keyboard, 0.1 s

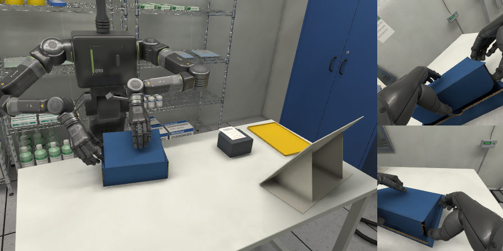R -297 568 873, 56 81 17, 26 2 -96, 68, tips 20 6 124, 22 89 126, 4 89 125, -12 90 122, -28 91 109. L -169 542 923, 7 97 -25, -27 26 93, 85, tips 15 1 126, 21 -97 127, 4 -101 126, -12 -98 122, -28 -98 106. Base. Camera 658, 3 45 89, 100 -6 0

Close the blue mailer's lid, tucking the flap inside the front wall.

L> a1 f2 w1 k1 x4
